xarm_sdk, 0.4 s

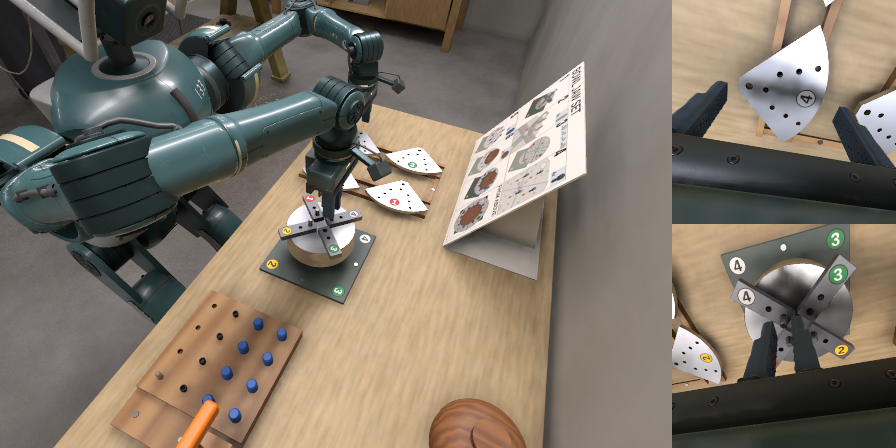R 413 14 128, 0 0 -100, 0 -100 0, 16. L 331 365 58, 0 1 -100, 1 -100 -1, 110. Base. Camera 592 -429 617, -24 62 -75, 91 41 5
right.set_servo_cartesian([412.8, 13.6, 128.3, 179.8, -0.2, -0.2])
right.set_gripper_position(127)
left.set_servo_cartesian([331.1, 365.3, 58.0, -179.7, -0.1, 0.5])
left.set_gripper_position(850)
base.move(0.0, 0.0, 0.0)

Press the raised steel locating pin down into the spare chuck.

right.set_servo_cartesian([414.4, 26.7, 125.0, 179.4, 0.2, -0.1])
left.set_servo_cartesian([331.0, 365.3, 57.9, -179.7, -0.1, 0.5])
base.move(-0.1, 0.0, 0.0)
